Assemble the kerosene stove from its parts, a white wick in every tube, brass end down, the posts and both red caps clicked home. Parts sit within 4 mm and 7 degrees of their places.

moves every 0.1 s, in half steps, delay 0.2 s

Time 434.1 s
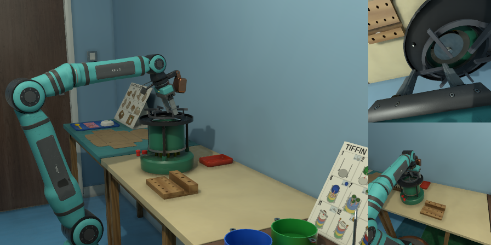C511 R486585731532594515457500590064

R499514497
R498512499
R498508499
hold
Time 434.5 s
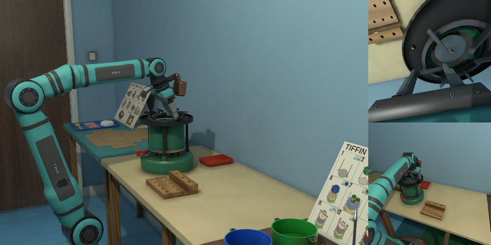C511 R486589731532593516457500590064

hold
R498498499500500500500
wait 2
R498498499498500499517
hold
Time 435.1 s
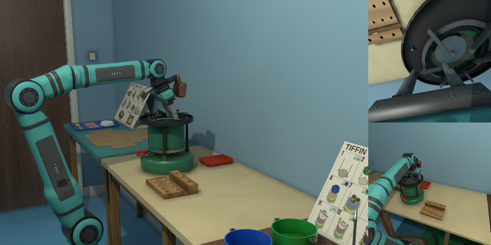C511 R486590731532594515457500590064

hold
hold
R499492497
R499478497
R496456498503500499500
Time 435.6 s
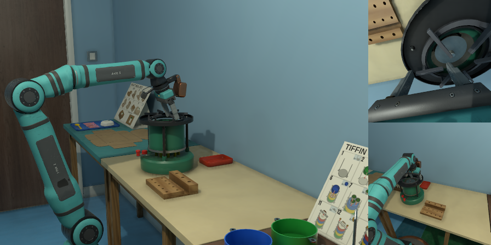C511 R486590732532594515457501590081

R493428501
R481406507503500495500
R466396515504500491500
R454400522506500487500
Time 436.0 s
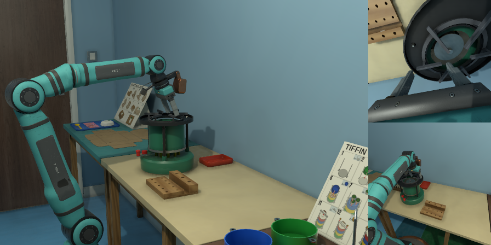C511 R486584731532593515457500590081

R449412522507500486500
R452430521507500486500
R458448518508500488500
R467468513506500492500
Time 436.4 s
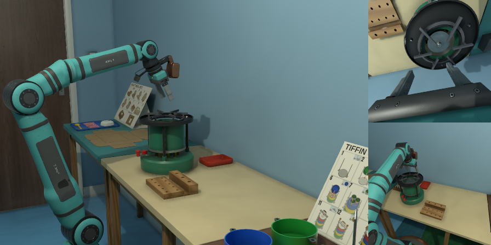C511 R479567735538591518457500590081

R479492507
R489504504
R495506502
hold
